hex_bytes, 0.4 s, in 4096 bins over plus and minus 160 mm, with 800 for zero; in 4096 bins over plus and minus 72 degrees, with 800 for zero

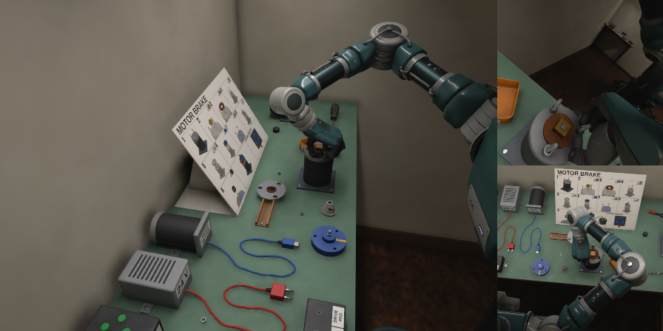R 196 570 802, 5 100 7, 99 -5 -9, 9, tips 17 29 107, 19 61 108, 6 44 67, -10 42 59, -21 41 54. Base. Camera 682, -2 59 80, 100 4 0

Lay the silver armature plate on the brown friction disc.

80A806789800800800E4C800800800800800800800800800800800800800800800800800800
